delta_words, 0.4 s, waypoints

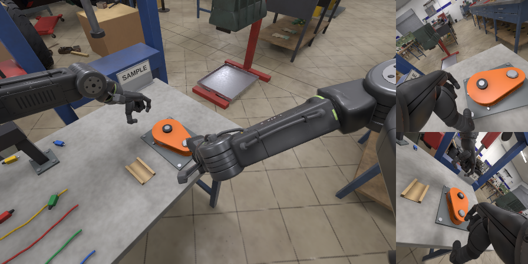R -8 456 293, -3 100 9, -37 -9 92, 30, tips 13 10 91, 13 69 91, 5 36 63, -9 34 55, -18 33 50. L -182 427 437, 16 97 -16, -45 -7 -89, 30, tips 13 -10 91, 13 -69 92, 6 -36 62, -8 -34 55, -18 -33 50. Base. Head 0 49. Camera 1403, 0 75 66, 100 0 0

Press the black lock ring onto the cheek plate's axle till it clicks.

done
